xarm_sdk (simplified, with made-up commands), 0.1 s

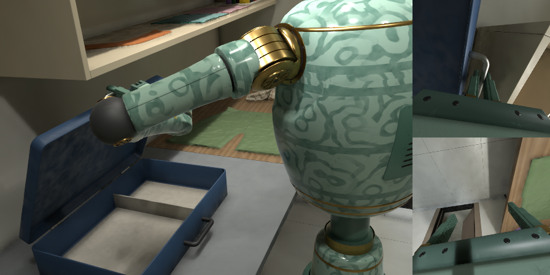R 360 -410 183, 27 -32 -91, 77 64 0, 110. L 456 437 454, 79 54 30, -26 -16 95, 10. Base. Camera -601 719 748, 81 -43 -39, -50 -86 -9
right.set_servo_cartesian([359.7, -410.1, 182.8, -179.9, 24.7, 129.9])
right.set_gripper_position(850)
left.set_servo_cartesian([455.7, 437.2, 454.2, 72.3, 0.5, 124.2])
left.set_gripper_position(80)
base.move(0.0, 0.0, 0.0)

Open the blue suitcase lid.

right.set_servo_cartesian([361.0, -409.5, 182.6, -179.9, 24.7, 130.0])
left.set_servo_cartesian([463.3, 442.2, 451.0, 72.3, 1.0, 124.2])
left.set_gripper_position(57)
base.move(0.1, -0.1, 0.0)
